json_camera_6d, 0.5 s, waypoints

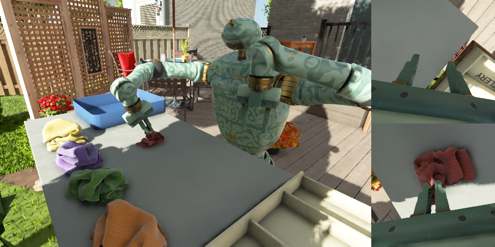R -155 29 903, 33 72 61, -70 62 -35, 8. L 206 10 646, -1 92 39, 86 21 -47, 50. Base. Camera 1232, 1 -92 -39
{"right": {"position": [-0.155, 0.029, 0.903], "rotation": [0.632, 0.308, -0.711, -0.700, 0.622, -0.352], "gripper": 0.008}, "left": {"position": [0.206, 0.010, 0.646], "rotation": [0.511, -0.334, 0.792, 0.859, 0.210, -0.466], "gripper": 0.050}, "base": [0.000, 0.000, 0.000]}

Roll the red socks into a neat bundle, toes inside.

{"right": {"position": [-0.159, 0.038, 0.903], "rotation": [0.632, 0.310, -0.710, -0.693, 0.636, -0.339], "gripper": 0.005}, "left": {"position": [0.206, 0.010, 0.646], "rotation": [0.511, -0.335, 0.792, 0.859, 0.210, -0.466], "gripper": 0.050}, "base": [0.000, 0.000, 0.000]}
